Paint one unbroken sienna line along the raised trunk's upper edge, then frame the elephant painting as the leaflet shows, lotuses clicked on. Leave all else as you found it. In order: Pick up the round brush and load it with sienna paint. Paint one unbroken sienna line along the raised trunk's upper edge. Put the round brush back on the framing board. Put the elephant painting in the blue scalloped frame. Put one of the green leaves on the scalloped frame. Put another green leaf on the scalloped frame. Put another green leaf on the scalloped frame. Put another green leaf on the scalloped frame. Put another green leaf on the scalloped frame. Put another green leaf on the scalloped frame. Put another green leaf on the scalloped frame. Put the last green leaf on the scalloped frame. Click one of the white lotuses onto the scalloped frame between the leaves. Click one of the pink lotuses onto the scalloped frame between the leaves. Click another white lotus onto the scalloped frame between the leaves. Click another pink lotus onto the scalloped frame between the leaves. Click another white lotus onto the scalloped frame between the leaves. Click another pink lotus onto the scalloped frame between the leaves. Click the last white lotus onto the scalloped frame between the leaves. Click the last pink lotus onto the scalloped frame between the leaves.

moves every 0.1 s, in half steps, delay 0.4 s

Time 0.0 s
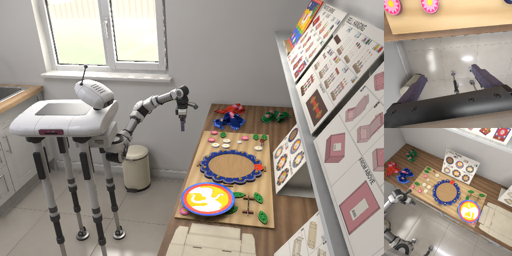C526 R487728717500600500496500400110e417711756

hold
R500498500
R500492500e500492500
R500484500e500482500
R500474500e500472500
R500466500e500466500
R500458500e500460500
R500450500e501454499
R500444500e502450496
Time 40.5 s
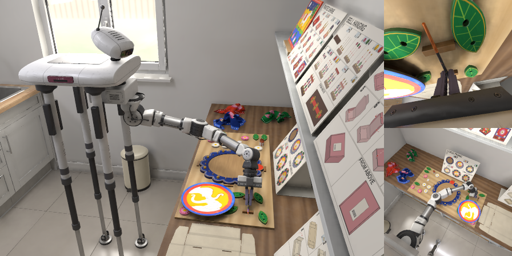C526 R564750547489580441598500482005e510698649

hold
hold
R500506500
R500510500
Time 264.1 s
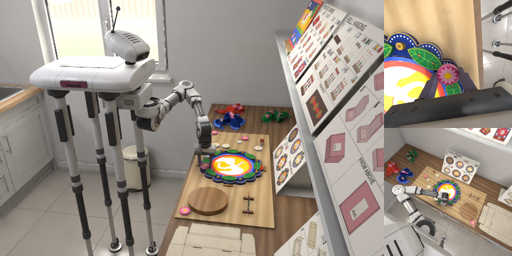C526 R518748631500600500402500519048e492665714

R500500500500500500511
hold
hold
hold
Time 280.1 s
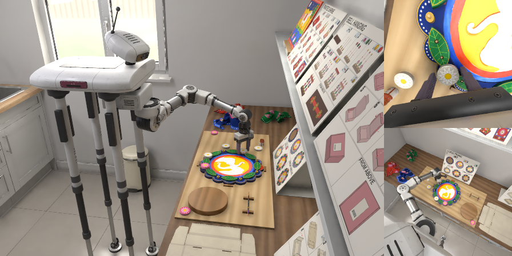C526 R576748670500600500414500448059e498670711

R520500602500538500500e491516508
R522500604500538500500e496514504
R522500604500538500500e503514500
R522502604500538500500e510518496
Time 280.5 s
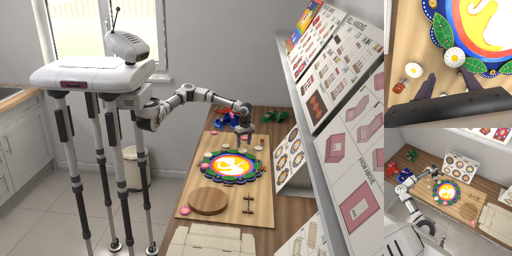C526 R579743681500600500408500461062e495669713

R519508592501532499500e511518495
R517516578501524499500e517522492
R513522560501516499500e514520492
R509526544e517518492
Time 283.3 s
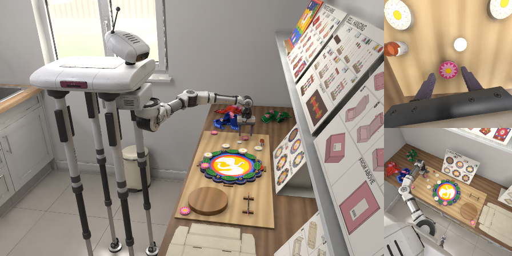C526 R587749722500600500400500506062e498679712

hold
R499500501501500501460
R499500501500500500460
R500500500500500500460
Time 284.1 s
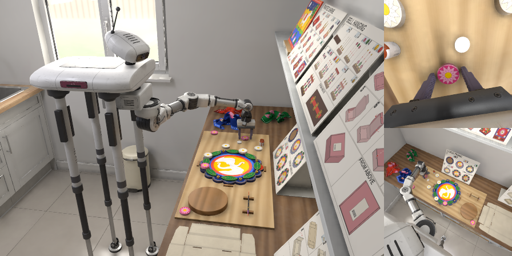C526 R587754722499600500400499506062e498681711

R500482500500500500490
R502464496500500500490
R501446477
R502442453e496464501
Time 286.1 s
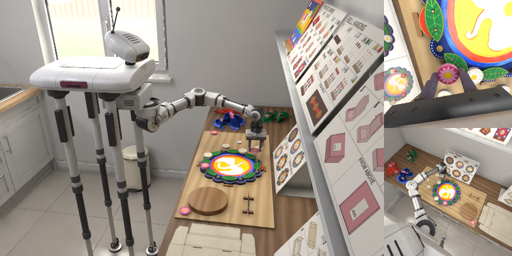C526 R591742657499600501400499506049e512671699

hold
hold
hold
hold
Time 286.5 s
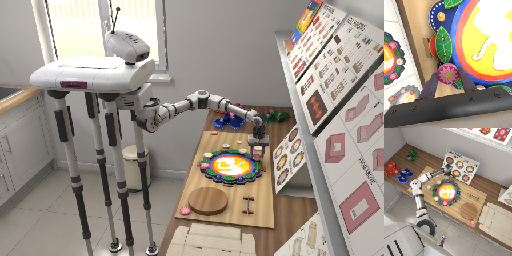C526 R592745646499600501400499506049e516673693

hold
hold
hold
hold
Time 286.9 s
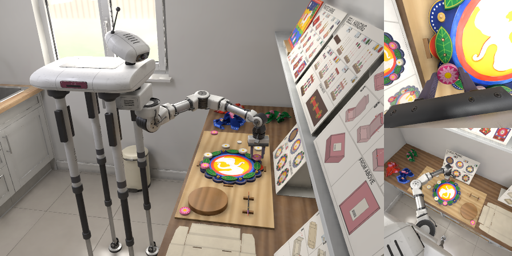C526 R592745646500600500400499506049e516673694

hold
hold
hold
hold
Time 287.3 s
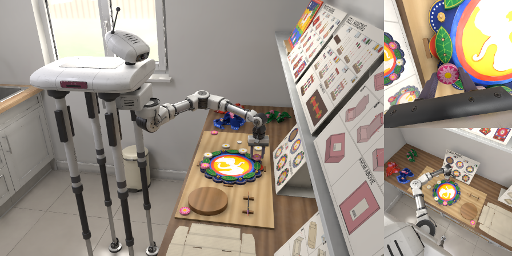C526 R592745646500600500400499506049e516673694

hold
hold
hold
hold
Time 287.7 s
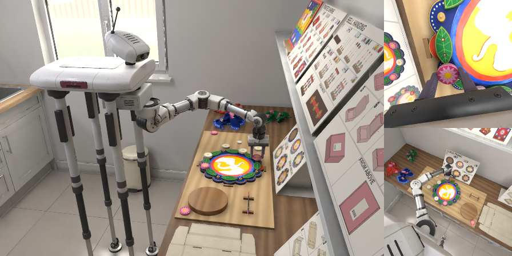C526 R592745646500600500400499506049e516673694

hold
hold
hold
R500506500
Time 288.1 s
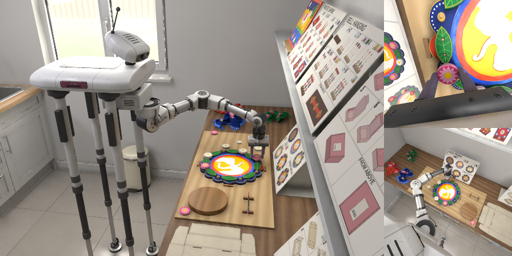C526 R592745646500600500400499506049e516673694

R501514499
R501518499499500501500
R500518500
R500516500
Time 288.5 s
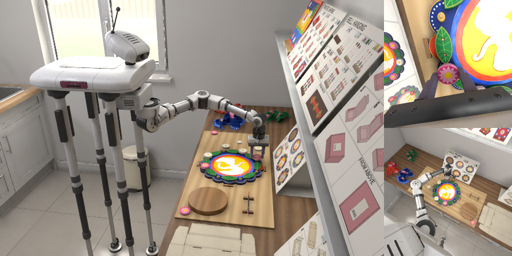C526 R592745646500600500400499506049e516673694

R500516500
R500522500e503506497
R500526500e503506497
R500528500e503506497
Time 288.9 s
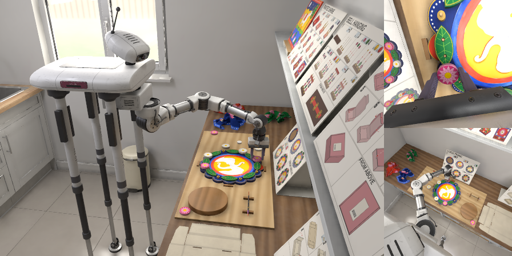C526 R592748646499600500400499506049e516675693

Re500508500
hold
hold
hold
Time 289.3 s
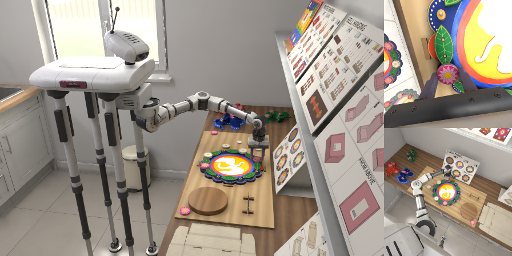C526 R592748646499600500400499506049e516675693

hold
hold
R500508500
R499498499
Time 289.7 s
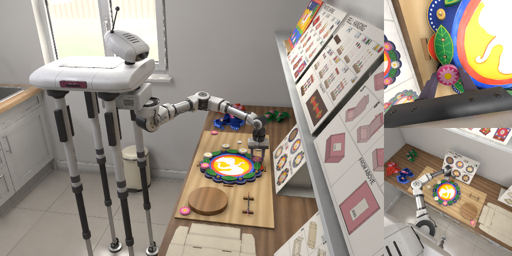C526 R592749646500600500400500507048e516675693

R499496499
hold
hold
hold
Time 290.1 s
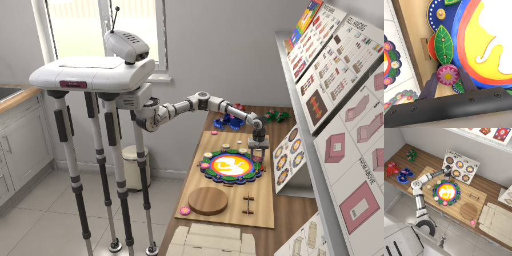C526 R592749646499600500400499507048e516675693

hold
hold
hold
hold
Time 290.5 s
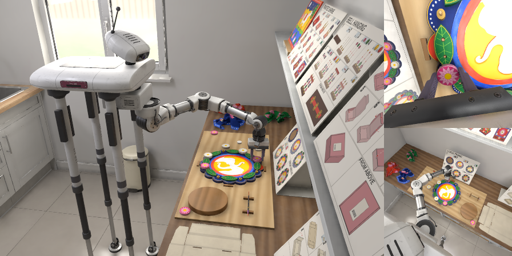C526 R592749646499600500400499507048e516675693

hold
hold
hold
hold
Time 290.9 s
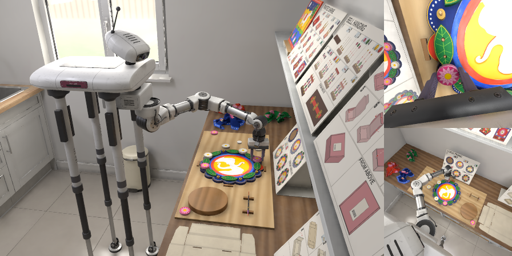C526 R592749646499600500400499507048e516675693

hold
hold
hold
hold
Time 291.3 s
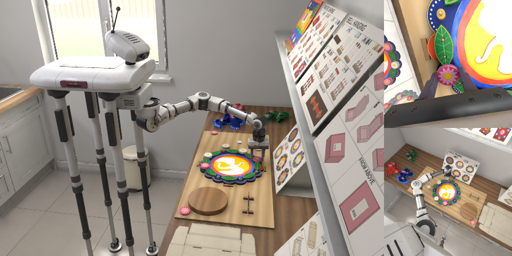C526 R592749646499600500400499507048e516675693

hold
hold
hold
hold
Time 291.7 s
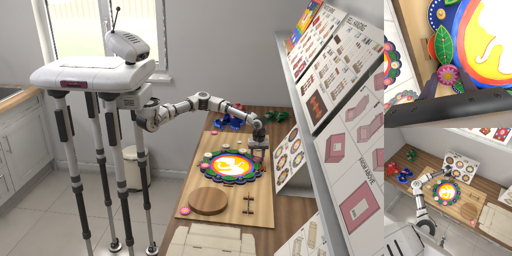C526 R592749646499600500400499507048e516675693

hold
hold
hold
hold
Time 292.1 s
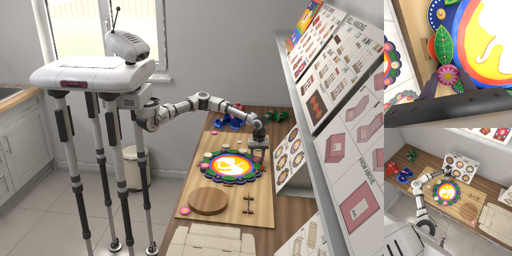C526 R592749646499600500400499507048e516675693

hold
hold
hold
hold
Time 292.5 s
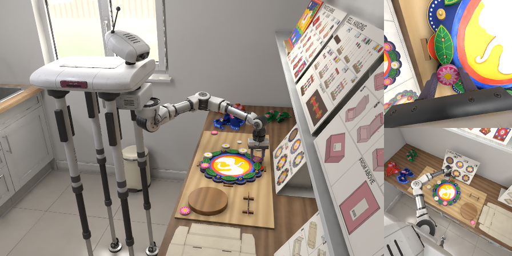C526 R592749646499600500400499507048e516675693

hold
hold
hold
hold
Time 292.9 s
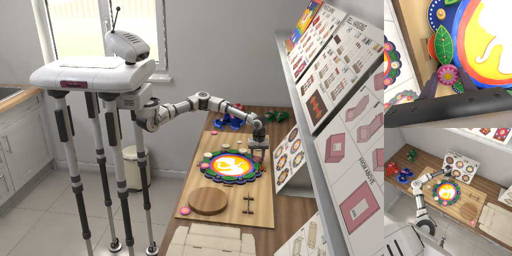C526 R592749646499600500400499507048e516675693

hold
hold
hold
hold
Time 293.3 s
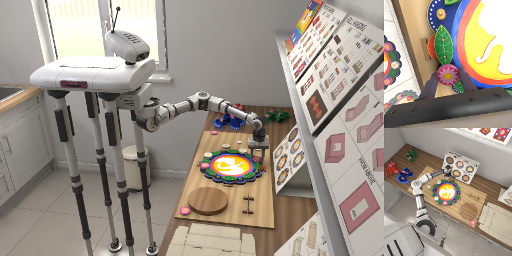C526 R592749646499600500400499507048e516675693

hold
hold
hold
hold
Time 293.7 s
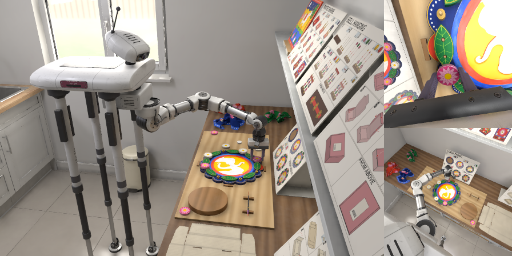C526 R592749646499600500400499507048e516675693

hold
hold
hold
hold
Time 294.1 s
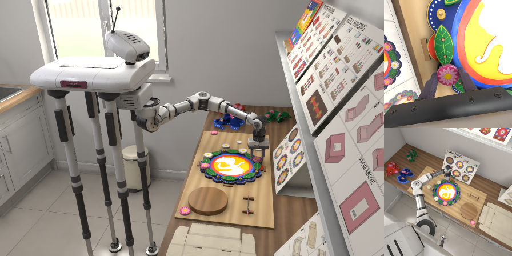C526 R592749646499600500400499507048e516675693

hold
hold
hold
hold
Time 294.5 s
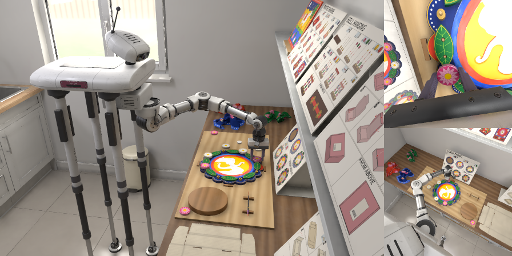C526 R592749646499600500400499507048e516675693

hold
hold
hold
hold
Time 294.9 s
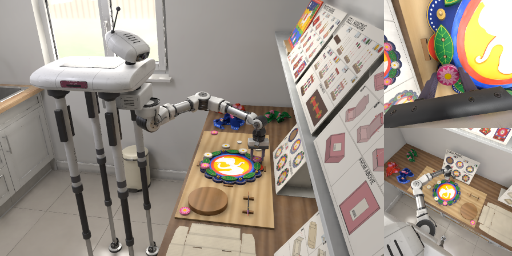C526 R592749646499600500400499507048e516675693

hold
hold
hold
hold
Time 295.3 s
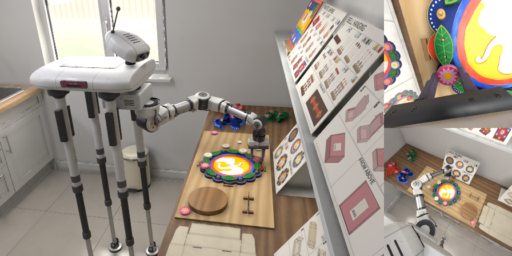C526 R592749646499600500400499507048e516675693

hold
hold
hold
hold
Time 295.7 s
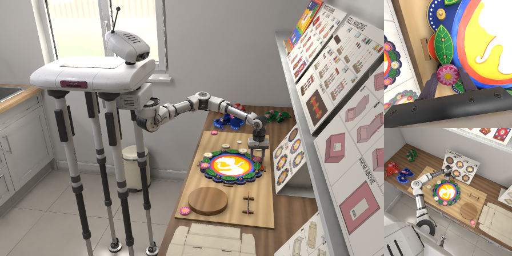C526 R592749646499600500400499507048e516675693

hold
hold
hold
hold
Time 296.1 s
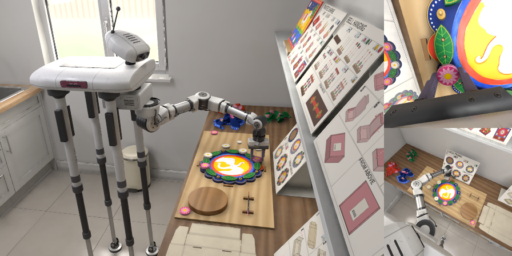C526 R592749646499600500400499507048e516675693

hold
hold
R500500500500500500500
hold
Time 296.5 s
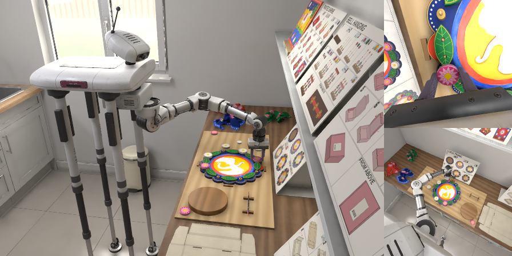C526 R592749646499600500400499507048e516675693

hold
hold
R500500500500500500511
hold
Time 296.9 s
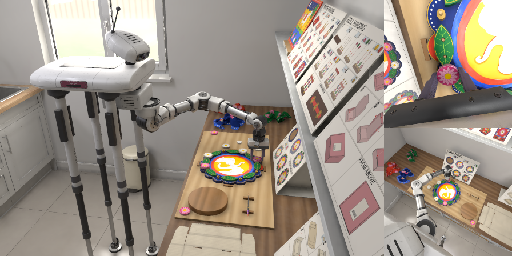C526 R592749646499600500400499507048e516675693

hold
hold
hold
hold
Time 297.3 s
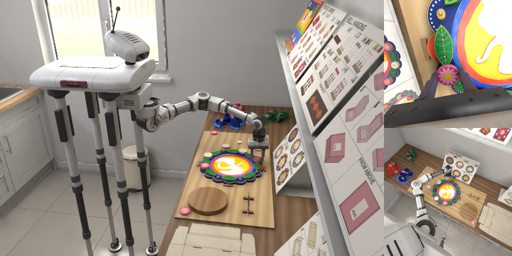C526 R592749646499600500400499507048e516675693

hold
R500488503
R500472508
R506466530500500500503
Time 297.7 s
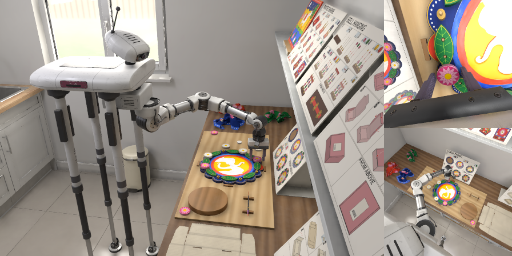C526 R592749646499600500400499507059e516675693

R514474558
R521486585e484494518
R523494597e485498517
R523498602e488500514
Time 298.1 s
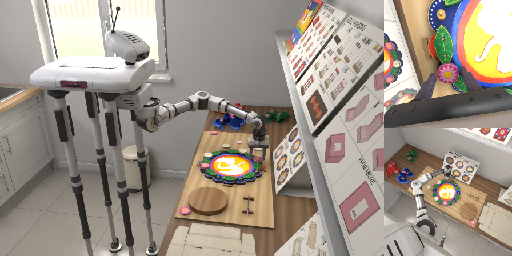C526 R592746647499600500400499507059e515673694

R525500601
R522506595
R521514583501498499500
R516522563
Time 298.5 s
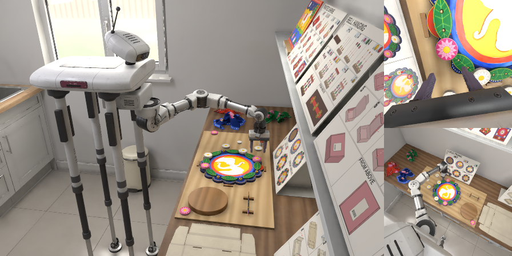C526 R596743661499600500400499507062e513673697

R512526544
R505520526
R503510511
hold
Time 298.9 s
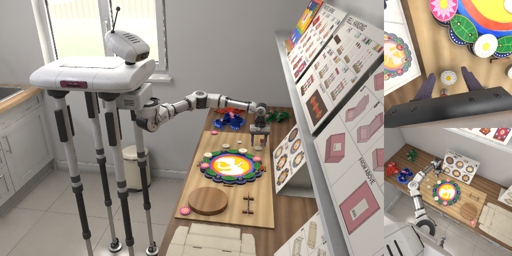C526 R601745682499600500400499506062e513677698

hold
hold
hold
hold
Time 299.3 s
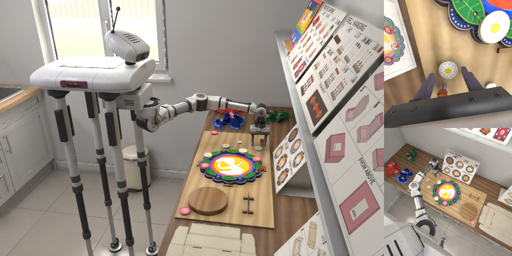C526 R602748686499600500400500506062e513679698

hold
hold
hold
hold
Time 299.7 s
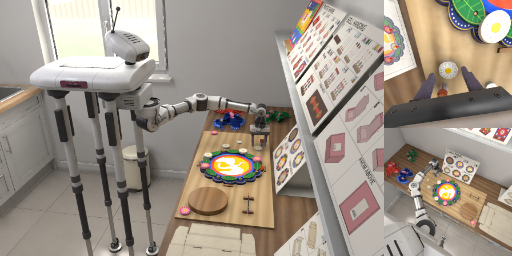C526 R602748686500600500400500506062e513679698

hold
hold
hold
hold
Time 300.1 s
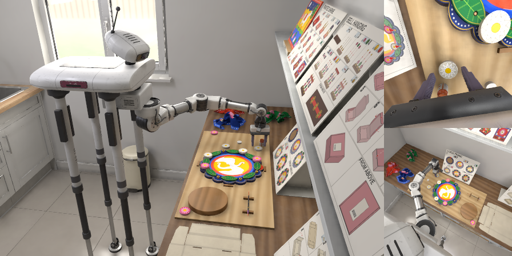C526 R602748686500600500400500506062e513679698

hold
hold
hold
hold
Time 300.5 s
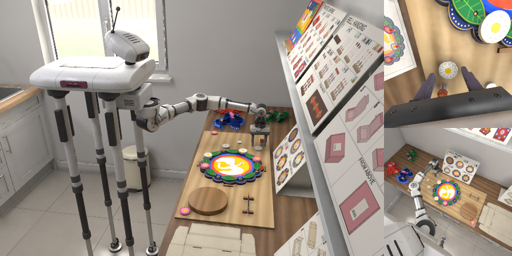C526 R602748686500600500400500506062e513679698

hold
hold
R501512501
R501524501
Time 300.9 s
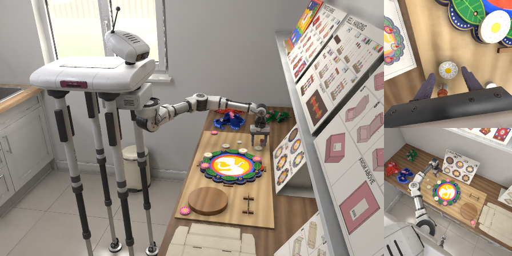C526 R602748686500600500400500506062e513679698

R500532500
R500528500e503506497
R500516500
R500506500
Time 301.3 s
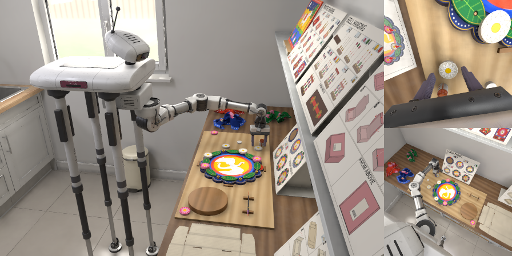C526 R602748686500600500400500506062e513679698

hold
R500500500501500501460
R500498500501500501460
R500500500500500500460
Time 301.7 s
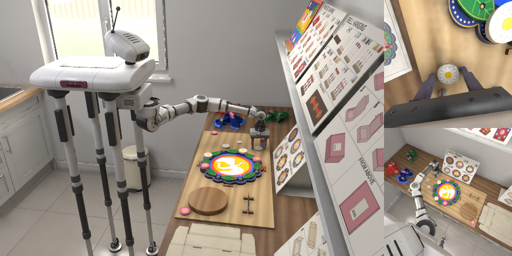C526 R602754686500600500400500506062e513681697

R500500500
hold
R500500500500500500460
R500500500500500500490
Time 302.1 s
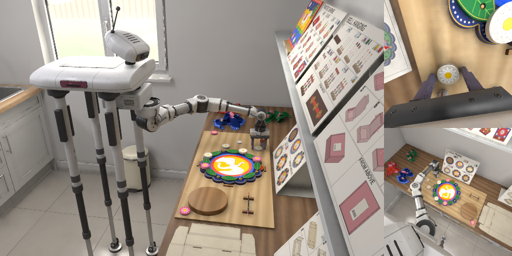C526 R602754686499600501400499506062e514681697

R500500500500500500490
R500490500500500500490
R500476500
R499458490
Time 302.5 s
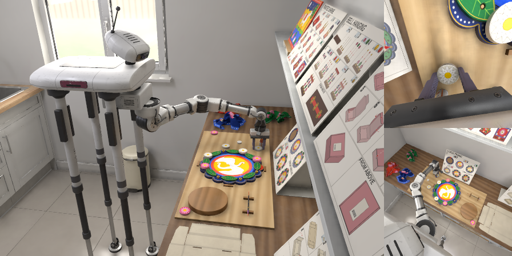C526 R602754686499600500400499506048e514681697

R494444473500502500500
R488448447e497468503
R483468422500504500500e497470500
R480488403e503480494
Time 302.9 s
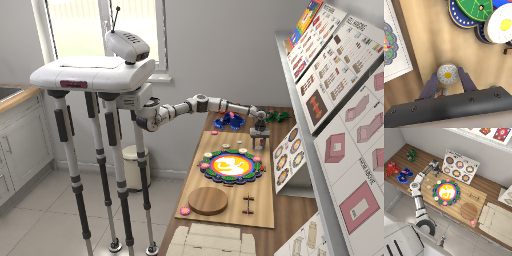C526 R602751686499600500400499506048e513679698

R478498396499504501500e509490489
R477500395499504501500e513496485
R478500396499504501500e515492481
R478500396500504500500
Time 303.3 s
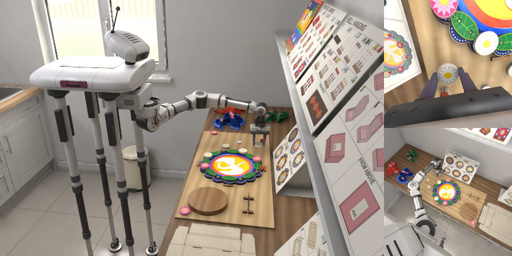C526 R600743674500600501400500508048e513673698

R477500398500504500500
R477500395e525500468
R477500398499504501500e525496465
R478500399e525496462
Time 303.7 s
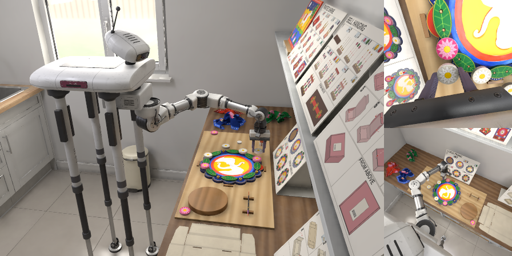C526 R595742653499600500401499510048e516672694

R480502406500504500500e525498460
R482506420e522500462
R487514443
R494514467
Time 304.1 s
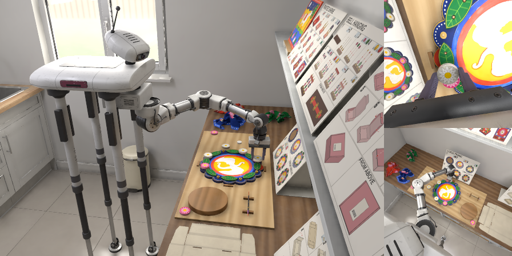C526 R590742633499600500401499513048e520671687

R498510486
hold
hold
hold
